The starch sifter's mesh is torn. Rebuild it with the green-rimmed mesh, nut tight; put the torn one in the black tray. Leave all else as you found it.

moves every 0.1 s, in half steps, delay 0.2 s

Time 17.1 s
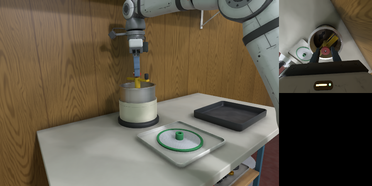C513 R501520412500600500507500600038e561474343

hold
R500500500500496500485
R500500500500484500500
R500498500500448500500
R500498500500410500500
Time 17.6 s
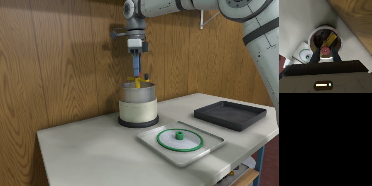C513 R501520413500600500512500599038e561474343

R500498500498386500500
R500498500498382500500
R500498500498382500492
R500498498498382502500
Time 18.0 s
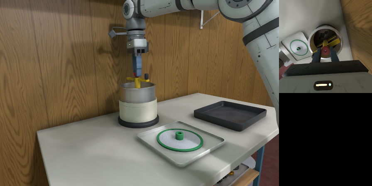C513 R501520413500600500461500592028e561474344

R500498498498380500500
R500498498498382500500
R500498498498382500500
R500498498498382500500
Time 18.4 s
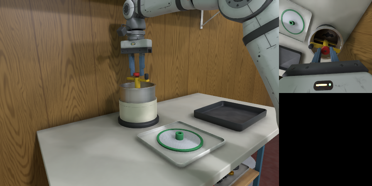C513 R501520413500600500406500535028e561474343

R502498498498380500500
R502498498498382500500
R502498498496382500500
R502498498496382500500
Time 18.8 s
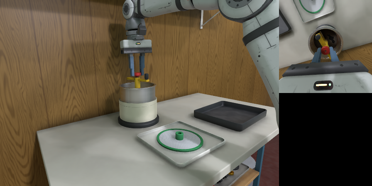C513 R501520413500600501410500455028e561474343

R502498498496382500500
R502498498498382500500
R502498500498380500500
R502498500496380500500
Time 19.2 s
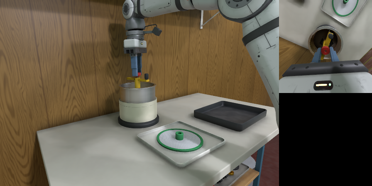C513 R501520413500600500471500404028e561474343

R502498500496382500500
R502498500498382500500
R502498500498382500500
R502498500498382500500
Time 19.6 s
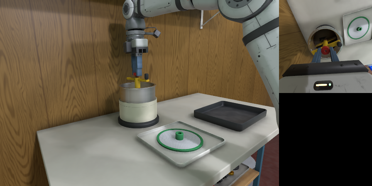C513 R501520412500600500558500419028e561474343

R502498500498382500500
R502498500498382500500
R502498500498382500500
R502498500498388500500
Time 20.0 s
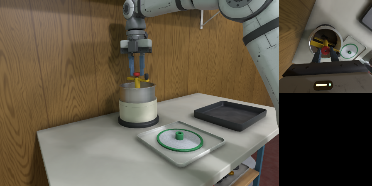C513 R501520412500600500597500477028e561474343

R500498500500426500500
R500498500500468500500
hold
hold
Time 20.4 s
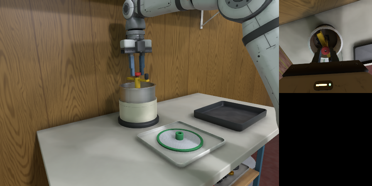C513 R501519412500600500589500546028e561474343

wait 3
R500496500
hold
hold
R500496500500504500510
R500496500500516500500
R500496500500552500500
R500500500500590500500
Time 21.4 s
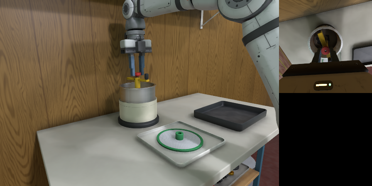C513 R501519412500600500588500548030e561474344

R500502500502614500500
R502500500502618500500
R500500500502618498500
R500500500500618498500
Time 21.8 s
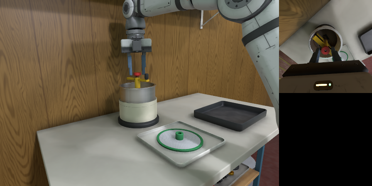C513 R501519412500600500600500497038e561474344

R500500500502618500500
R502500500502618500500
R502498500502618500500
R498500500500618498500
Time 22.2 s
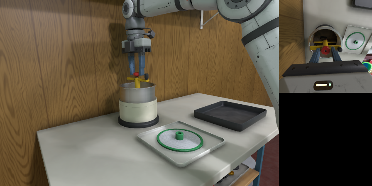C513 R501519413500600500567500425038e561474344

R500500500500620498500
R500500500502618500500
R500500500502618500500
R500498498502618500500
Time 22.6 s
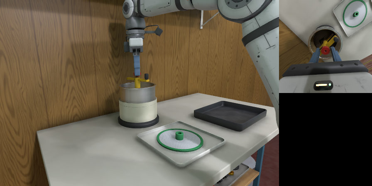C513 R501519412500600500491500400038e560474344

R500500500500618500500
R500500500500618500500
R500500500500618498500
R500500500502618498500
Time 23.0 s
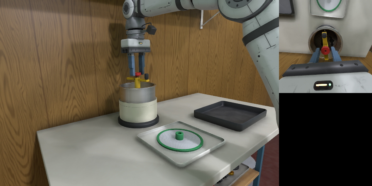C513 R501519412500600500416500446038e561474344

R500498500502618498500
R502498500502620500500
R500500500502620500500
R500500500502618500500
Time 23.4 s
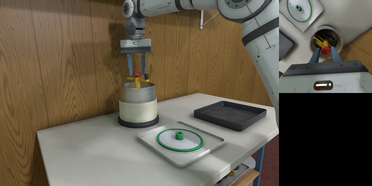C513 R501519412500600500401500515038e561474344

R500500498502618500500
R500500500502618500500
R500500500500618500500
R500498500500610500500
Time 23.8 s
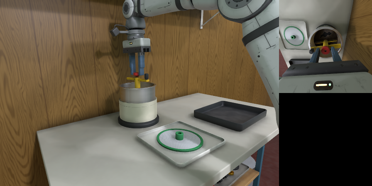C513 R501519412500600500443500582038e561474343

R500500500500574500500
hold
R500500500
hold
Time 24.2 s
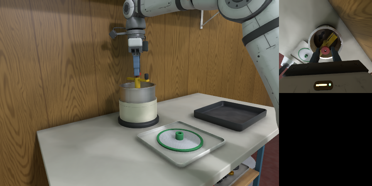C513 R501519412500600500511500599038e561474344

hold
R500498500500496500484
R500500500500484500500
R500500500500448500500
R500500500500410500500
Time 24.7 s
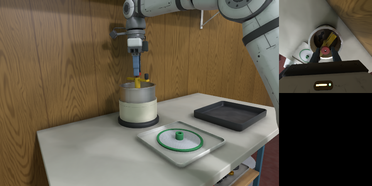C513 R501519412500600500512500599035e561474344

R500500500498388500500
R500500500498382500500
R500500500498380500490
R500500500498380500500
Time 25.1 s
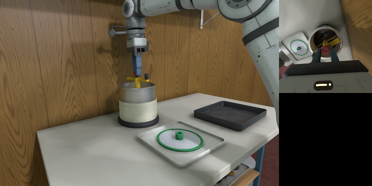C513 R501519413500600500461500592029e561474344

R500500498498382500500
R500500498498382500500
R500500498496382500500
R502500498496382500500
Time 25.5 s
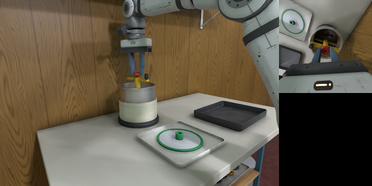C513 R501519413500600501406500535029e561474343

R502500498496382500500
R502500498498382500500
R502500498498382500500
R502500498498382500500
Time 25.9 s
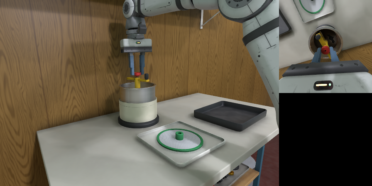C513 R501519413500600500410500456029e561474343

R502500500498380500500
R502500500496380500500
R502500500496382500500
R502500500498382500500
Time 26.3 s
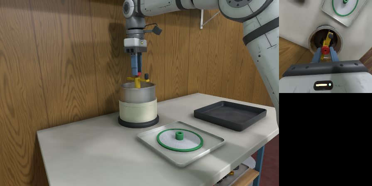C513 R501519413500600501471501404029e561474343

R502500500498382500500
R502500500498382498500
R502500500498382498500
R502500500496382498500
